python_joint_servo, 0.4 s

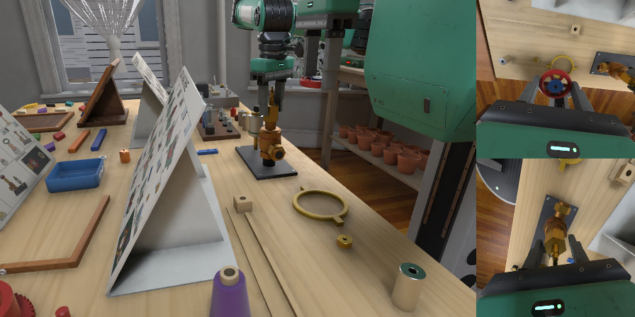R joints 101 41 -96 131 -82 86 145, 381 -128 163, 0 0 -100, 82 57 0, 49. L joints 114 39 -92 126 114 -90 87, 382 118 272, -1 0 -100, 0 -100 0, 59. Torso joints 531. Base. Camera 607 578 344, -18 -90 -40, -98 20 0
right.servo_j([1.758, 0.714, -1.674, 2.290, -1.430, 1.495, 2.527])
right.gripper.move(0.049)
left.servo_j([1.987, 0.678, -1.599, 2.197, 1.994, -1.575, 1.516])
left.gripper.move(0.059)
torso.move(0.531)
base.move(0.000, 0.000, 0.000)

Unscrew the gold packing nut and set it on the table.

right.servo_j([1.756, 0.716, -1.674, 2.293, -1.434, 1.494, 2.531])
right.gripper.move(0.025)
left.gripper.move(0.049)
